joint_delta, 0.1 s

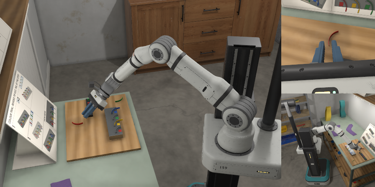R joints 112 56 81 -104 -44 -120, -70 -717 844, 48 -59 -64, -78 -63 0, 16. Torso joints 467. Base. Camera 1151 -165 1877, -80 -17 -57, -19 98 -4

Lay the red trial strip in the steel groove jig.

R498508491506494495500 B500500500
